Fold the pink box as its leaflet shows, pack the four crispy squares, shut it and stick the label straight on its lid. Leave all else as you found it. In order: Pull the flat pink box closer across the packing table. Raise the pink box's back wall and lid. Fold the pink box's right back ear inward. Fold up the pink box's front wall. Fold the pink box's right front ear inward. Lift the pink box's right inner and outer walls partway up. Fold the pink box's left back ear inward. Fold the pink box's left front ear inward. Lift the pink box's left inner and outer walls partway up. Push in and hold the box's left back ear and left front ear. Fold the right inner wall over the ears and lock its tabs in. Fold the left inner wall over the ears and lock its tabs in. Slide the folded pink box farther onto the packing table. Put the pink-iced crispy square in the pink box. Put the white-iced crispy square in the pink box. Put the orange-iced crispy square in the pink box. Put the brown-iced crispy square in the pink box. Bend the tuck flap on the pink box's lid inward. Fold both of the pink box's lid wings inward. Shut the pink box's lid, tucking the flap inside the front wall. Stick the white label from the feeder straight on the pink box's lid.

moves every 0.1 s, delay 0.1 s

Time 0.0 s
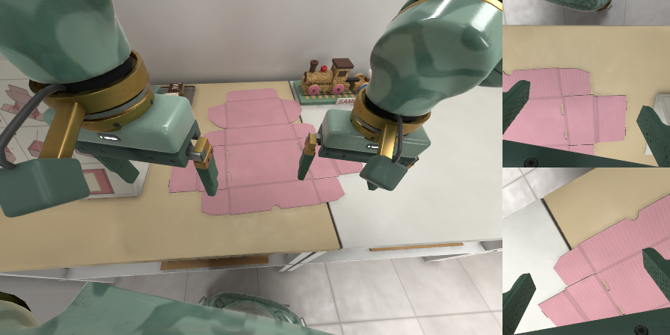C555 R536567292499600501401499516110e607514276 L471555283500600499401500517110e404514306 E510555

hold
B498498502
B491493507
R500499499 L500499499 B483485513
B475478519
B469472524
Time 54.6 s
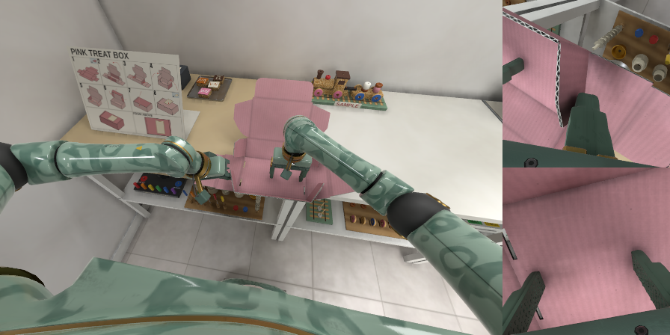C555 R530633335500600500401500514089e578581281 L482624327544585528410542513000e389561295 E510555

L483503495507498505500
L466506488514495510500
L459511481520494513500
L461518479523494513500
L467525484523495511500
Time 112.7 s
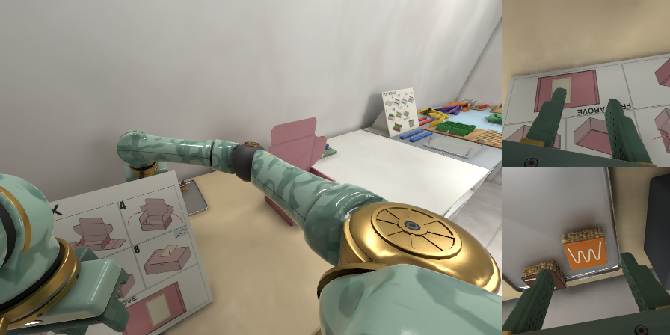C531 R417595373481592534412499453068e499551344 L448579275499600508401500487041e404540216 E443531

R500501501500500500496
R499505504
R498512506
R497519508
R497520508
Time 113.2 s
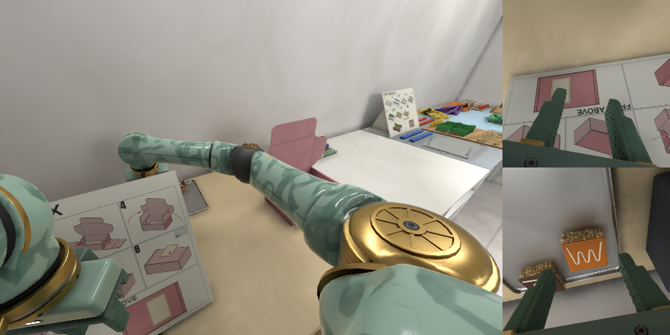C531 R416598375481592534412499453064e498552343 L448579275499600508401500487041e404540216 E443531

R497517507
R498514506
R497514504
R498510503
hold
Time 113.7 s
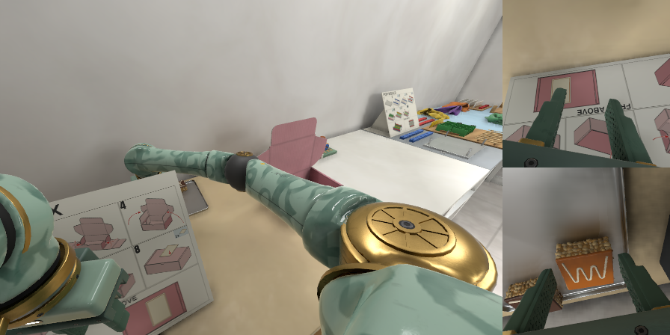C531 R415608378481592534412499453064e495556341 L448579275499600508401500487041e404540216 E443531

hold
R500499500501500500483
hold
hold
hold
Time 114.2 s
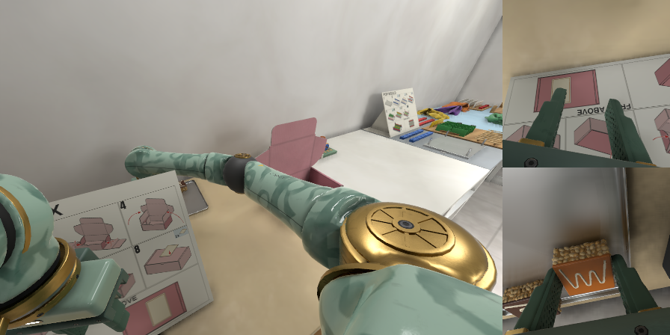C531 R414609379481592535412500453050e494556340 L448579275499600508401500487041e404540216 E443531

R501498500
R501490499
R501480498
R501476498
R501477498
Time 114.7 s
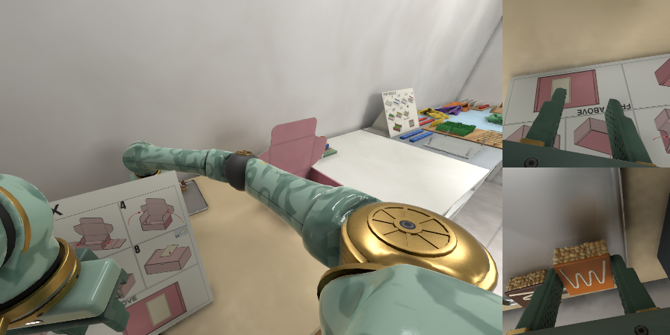C531 R415604378481592535412500453049e495555341 L448579275499600508401500487041e404540216 E443531

R501486499
hold
hold
R500499499
R504497499499500500500
R521487497498500499500e521492513
